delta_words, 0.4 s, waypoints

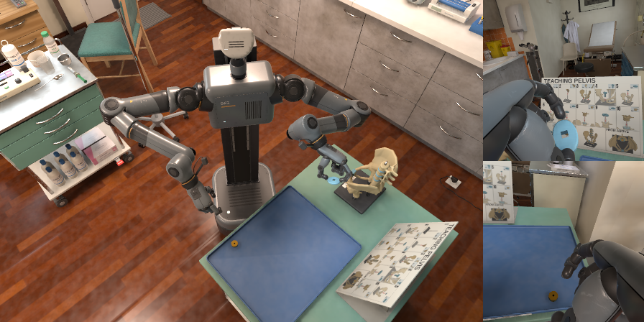R -136 1164 605, 43 89 17, 26 6 -96, 28, tips 17 16 108, 27 77 109, 6 43 74, -13 40 67. L 299 1035 625, 4 84 -54, -94 21 26, 24, tips 17 -18 108, 26 -74 109, 6 -45 64, -14 -43 57. Base. Camera 1389, -3 82 57, 100 3 0

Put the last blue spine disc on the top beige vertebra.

R right 0 tipaway 0 close 1t500500500i500500500m500500500r500500500 L right 109 down 7 away 53 tipnear 1 ccw 24 tipleft 6 close 15t501495499i500505498m500500500r500500501 B500500500
